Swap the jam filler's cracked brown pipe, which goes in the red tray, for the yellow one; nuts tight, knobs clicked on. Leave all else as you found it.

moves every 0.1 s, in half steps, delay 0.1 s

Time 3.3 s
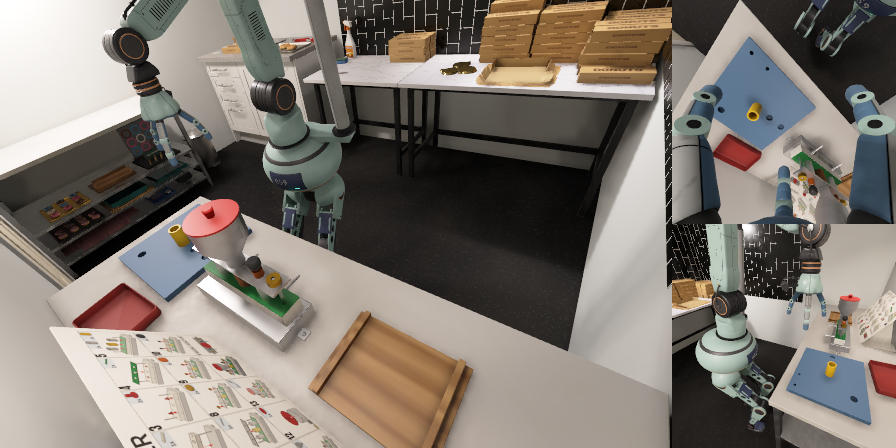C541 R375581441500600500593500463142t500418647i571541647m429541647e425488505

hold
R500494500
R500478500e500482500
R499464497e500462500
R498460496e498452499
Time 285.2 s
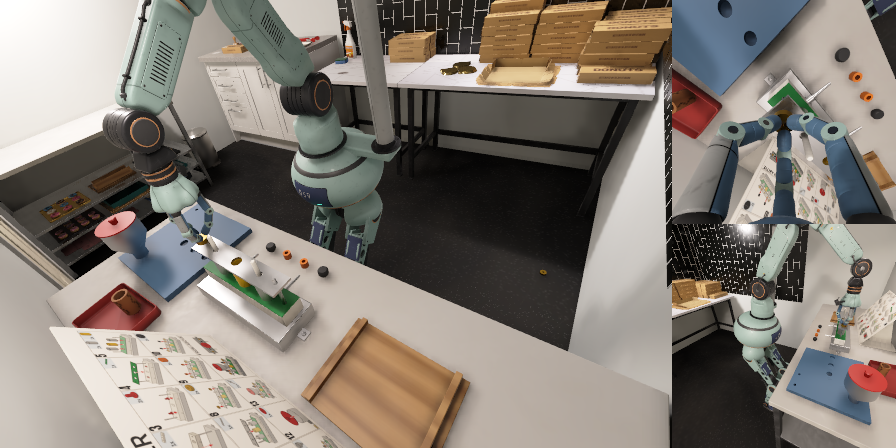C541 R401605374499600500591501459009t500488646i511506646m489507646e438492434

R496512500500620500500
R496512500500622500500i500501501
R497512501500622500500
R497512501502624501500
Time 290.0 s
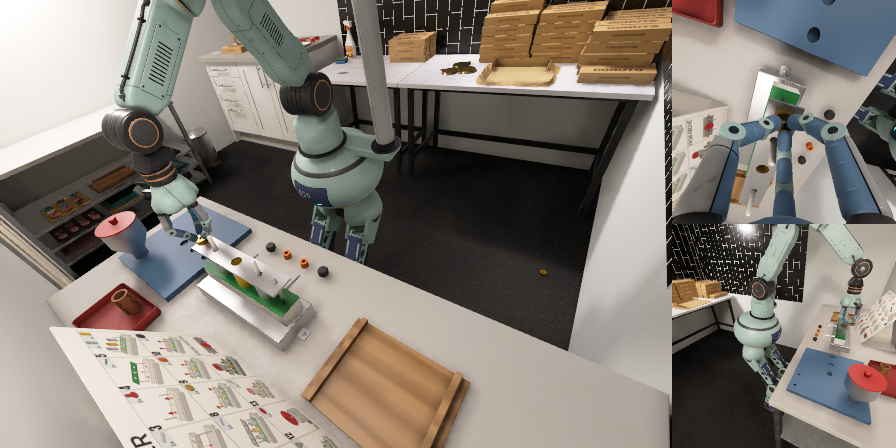C541 R401605374500600500579500562009t500488646i511506646m489507646e438492433

R500512500500622500500
R500512500502620501500m500498501
R498512499502622501500t500499501
R497512501500622500500
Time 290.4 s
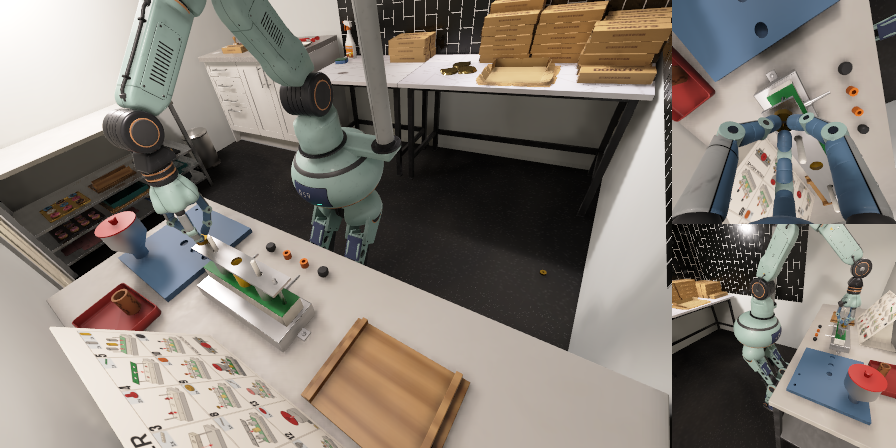C541 R401605374500600500598500479010t500488646i511506646m489507646e438492433

R497512501500624500500t500499501
R497512501500622500500t500498501i499501501
R497512501502624501500m498498501
R496512502502622501500
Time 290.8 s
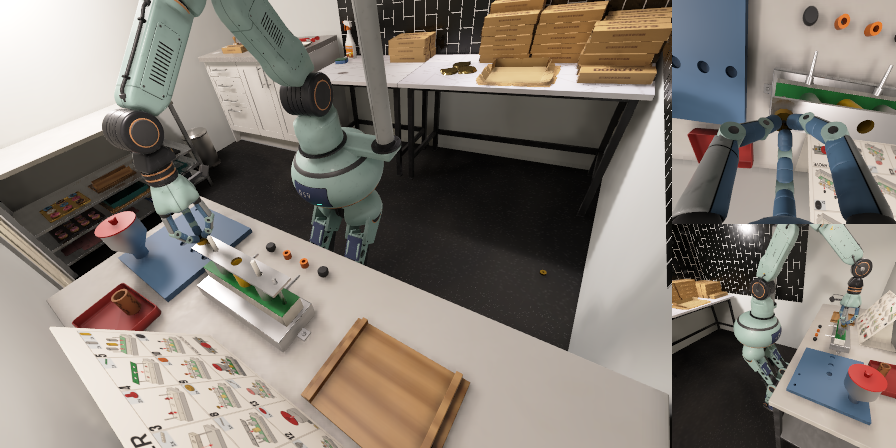C541 R401605374500600500545500411009t500488646i512506646m490507646e438492433

R496512502500620500500
R498512503500624500500m497497501
R498514503500624500500t500498501i499502501
R498514503500622500500
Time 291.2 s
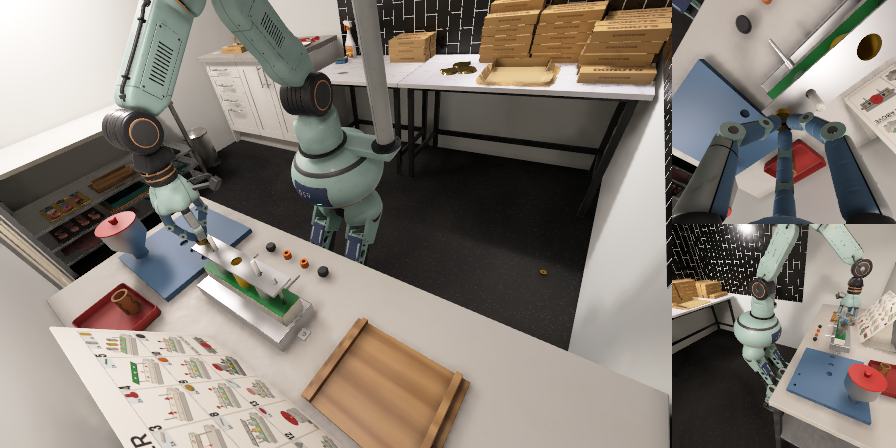C541 R401605374500600500458500409009t500488646i512506647m490507647e438492433

R498514503500620500500m497498501
R498514503502622501500i499503501
R498514503503624499500t500498501m497499501
R500514504500624500500
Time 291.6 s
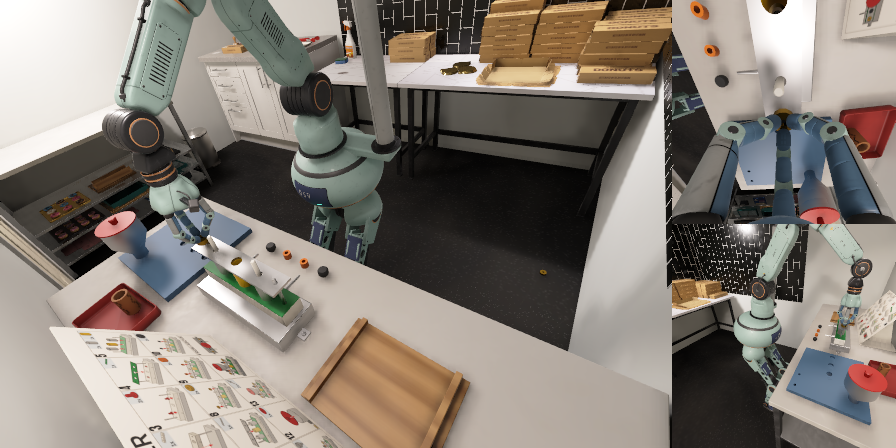C541 R401605374499600500403499476009t500487646i512505647m490505647e438492433

R500514504500622500500m497500501
R501514503502622501500i499504501
R501510503502614501500m496501501
R501500503500572500500
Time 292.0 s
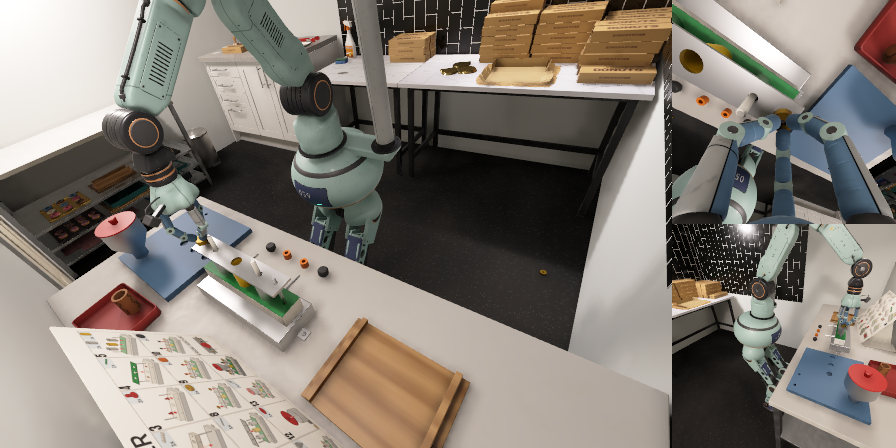C541 R401606374500600500422500562009t500487646i511505647m489505646e438492433

R499490502501518498500i499504501
R500488500500456500500m499501500
R501492498500408500500t500501500i501499500m502501500
R502498501502384501500t500501499i501498499
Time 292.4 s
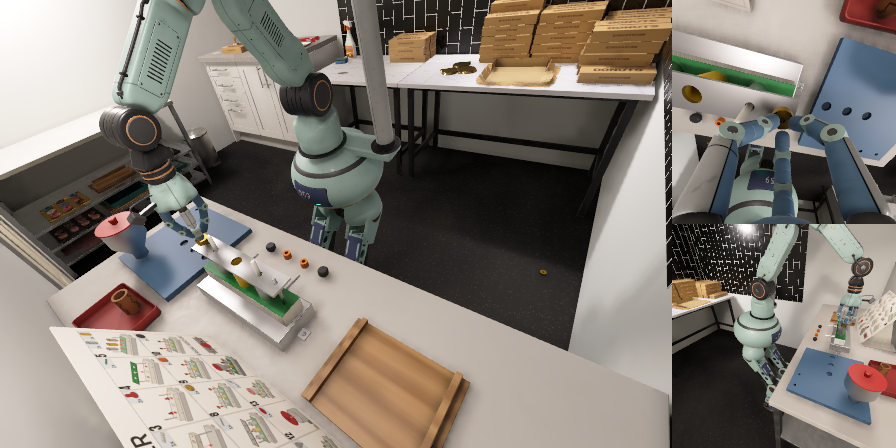C541 R401604374500600500433500574013t500486647i510509647m486506647e438492434

R500502500500382500500i501497499
R500500500501380498500
R500500500501380498500
R500500500500380500500
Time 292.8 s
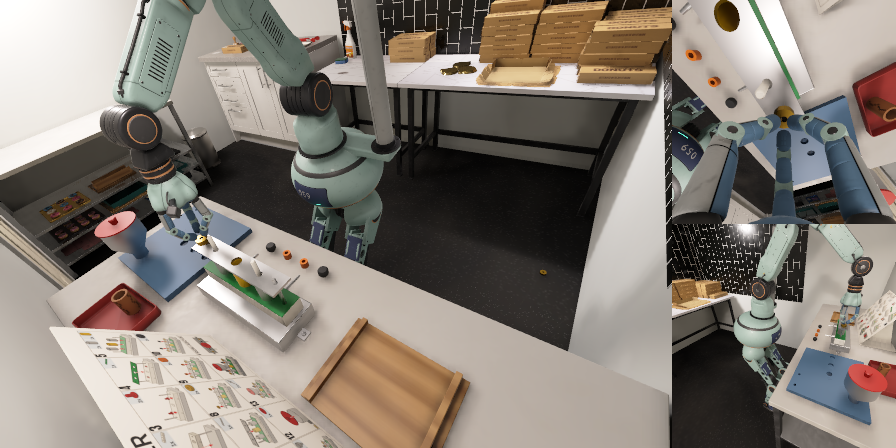C541 R401604374500600500400500495011t500487646i511506647m488507647e438492434

R500502500500380500500
R500500500501380498500
R500500500501378498500
R500500500500382500500
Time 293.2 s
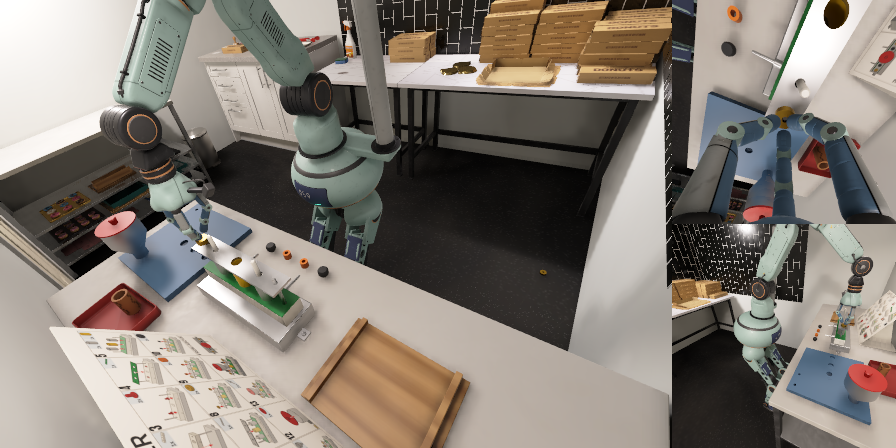C541 R401604374500600500442500418010t500487646i511506647m488507647e438492434

R500500500500382500500
R500500500500380500500
R500502500500380500500
R500500500500378500500
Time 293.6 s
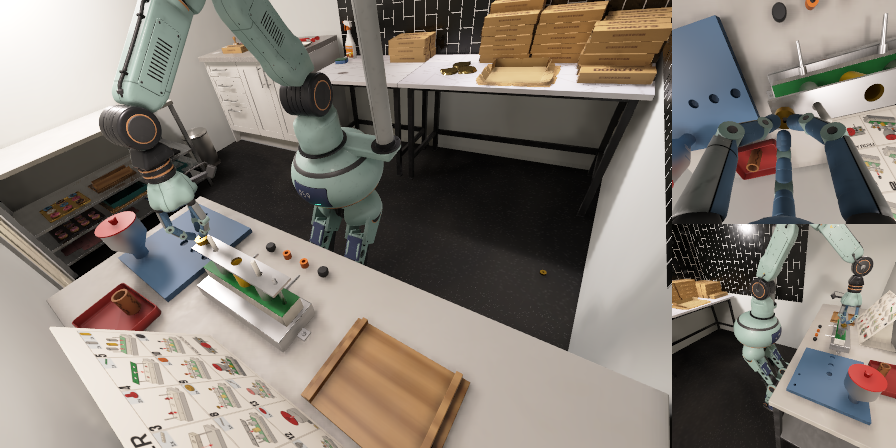C541 R401604374500600500527500404010t500487646i511506647m488507647e438492434

R500500500502380501500
R500500500502380501500
R500500500501380498500
R500500500501382498500
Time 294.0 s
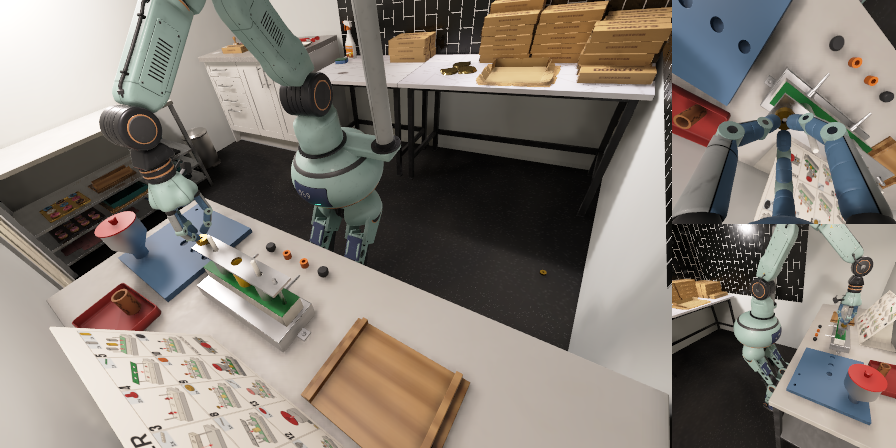C541 R401604374499600500593501462010t500487646i511506647m488507647e438492434

R500500500500382500500
R500500500500382500500
R500500500500388500500
R500500500500432500500
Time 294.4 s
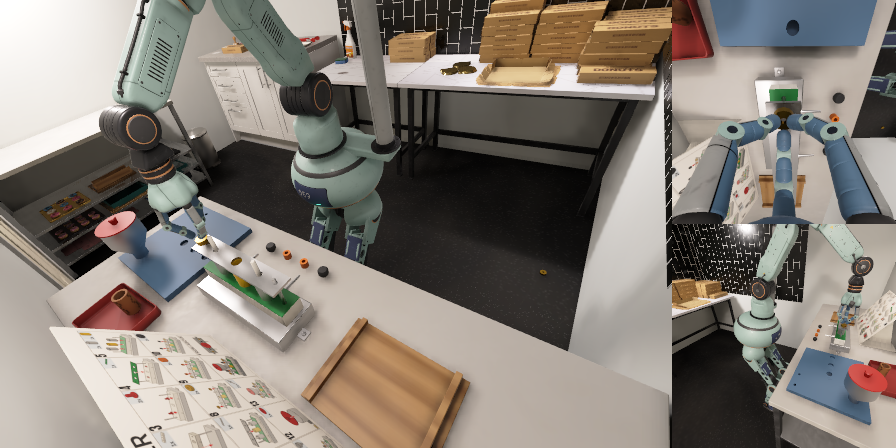C541 R401604374500600500592500539010t500487646i511506647m488507647e438492434

R502500501500474500500
hold
hold
R500514500
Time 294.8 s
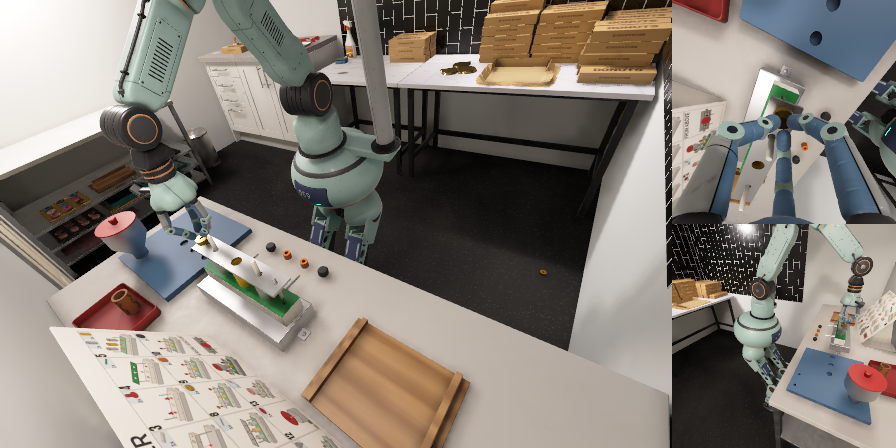C541 R401604374499600500568500573010t500487646i511506647m488507647e438492434

R498524499500508500500
R498518499500550500500
R498512499500596500500m500499500
R498512499500618500500
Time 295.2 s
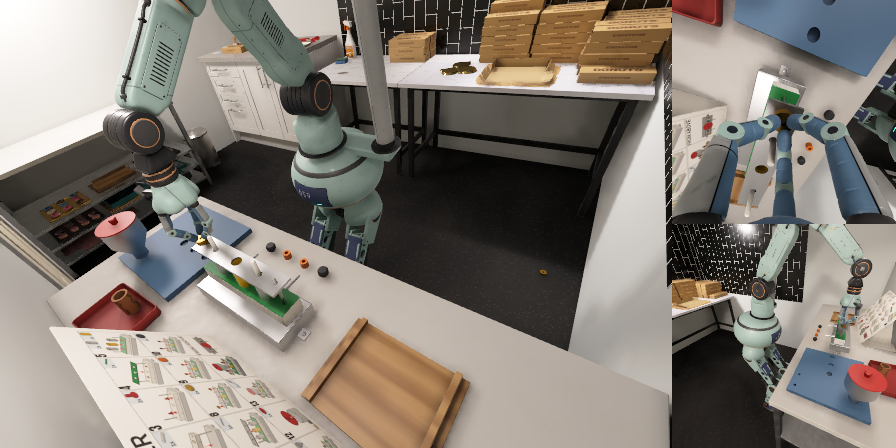C541 R401606374500600500573500569010t500487646i511506646m489507646e438492433

R497512501500620500500i500501500
R497512501500620500500i499500500m501499500
R497512501502622501500t500505498i493496497m507495497
R497512501502624501500t500509496i487493493m512492493
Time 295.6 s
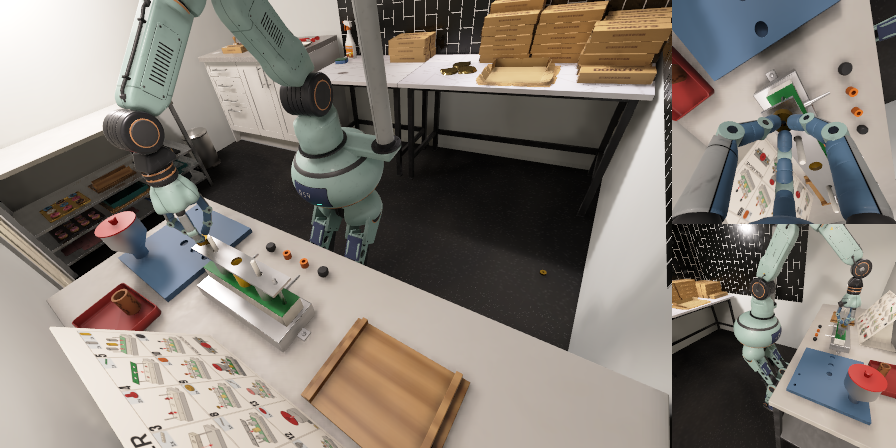C541 R401606374500600500598500480010t500487646i511506646m489508646e438492433

R497512501502624501500t500511495i484491491m515490491
R500508500500620500500t500507497i490494494m510494494
R503508499500622500500t500504498i493496496m507496496
R503508499500622500500t500502500i495498498m504497498
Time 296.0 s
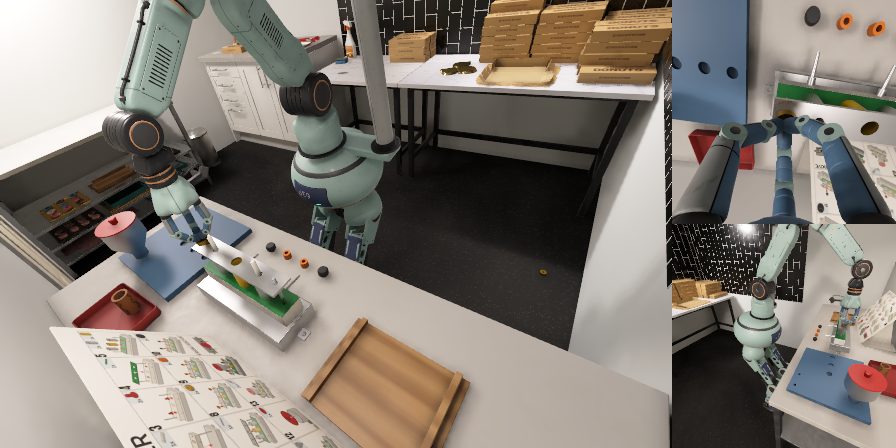C541 R400606374500600500554500416000t500493643i506503644m494504643e437493433

R501508498500622500500t500500501i497499499m502499499
R501508498500620500500t500499501i499500500m501500500
R500508500500620500500t500499501i500501500m499500500
R500508500499622502500t500498502i501501501m499500501
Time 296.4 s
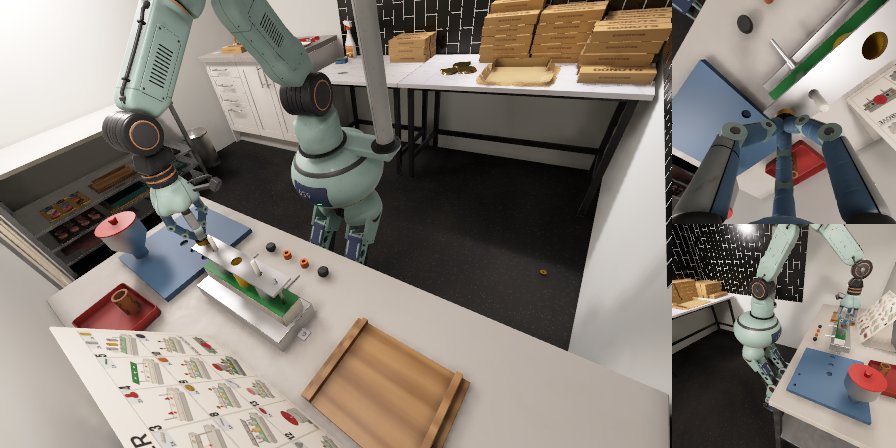C541 R401606374500600501457501409000t500492644i507503644m494504644e437493433

R499508497499624502500i501502501m498501501
R499508497499622502500t500497501i501502501
R498510499499620502500t500497501i502502501m498501501
R498510499499622502500
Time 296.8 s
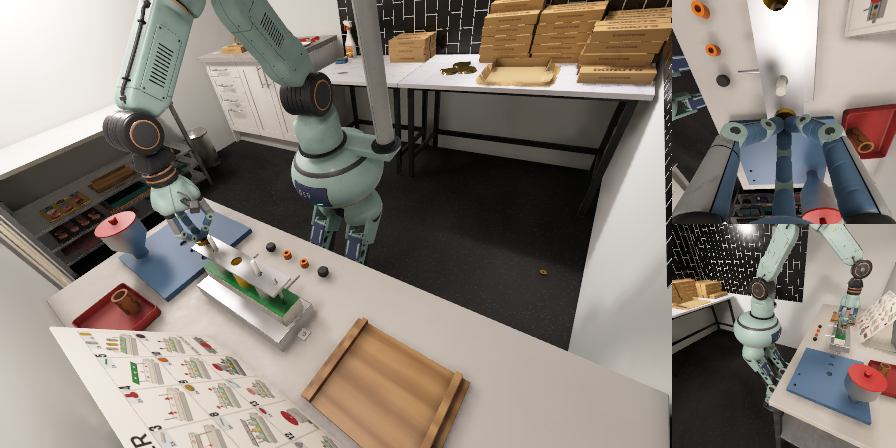C541 R401606374500600501403500477001t500491645i508504645m492505645e437493433

R498510499499620502500i501502501m499501501
R498510499499622502500t500501500i497500499m502499499
R497508498500614500500t500503499i496499498m504498498
R497496498500572500500i495498498
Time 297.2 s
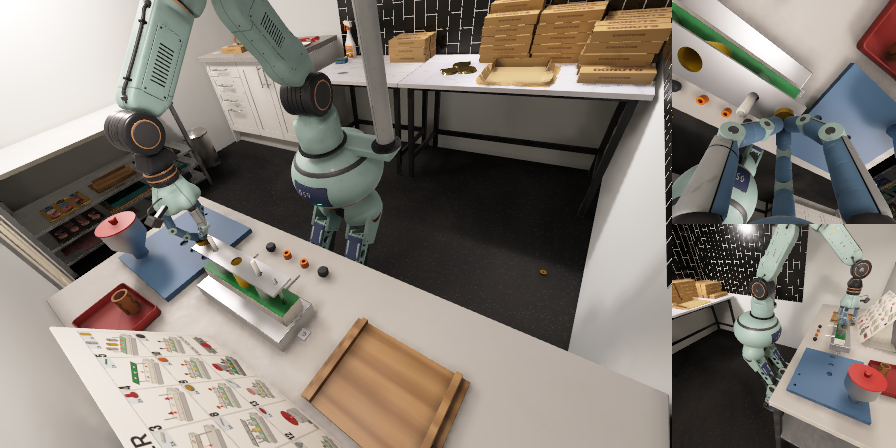C541 R401606374500600500422500562002t500490644i508504644m492504645e438492433

R497484498500518500500t500502500
R500484500500454500500t500496502i504503502m496503502
R502492501500406500500t500496502
R502500501500386500500i504503502
